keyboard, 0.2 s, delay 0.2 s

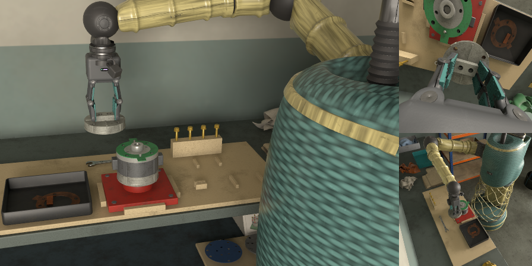R -230 435 1170, -2 100 1, -96 -1 -29, 46. Base. Camera 642, 1 38 92, 100 -3 0

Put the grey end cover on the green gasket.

> d20 f7 s4 x10
